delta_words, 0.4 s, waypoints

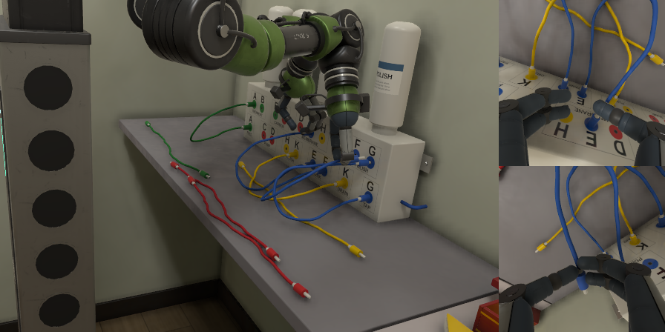R 206 287 874, 19 97 16, 2 -17 99, 3, tips 0 -13 129, 12 3 131, -12 11 131. L 147 300 1114, 19 98 5, -66 9 75, 26, tips 0 22 129, 12 -21 130, -12 -21 131. Base. Camera 436, 3 34 94, 100 -9 0

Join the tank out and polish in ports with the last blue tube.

R left 2 down 3 away 87 tipnear 5 ccw 17 tipleft 2 close 3t500506496i500495497m500496498 L left 77 down 11 away 82 tipnear 2 ccw 16 tipleft 1 open 1t500501500i500500500m500500500 B500500500
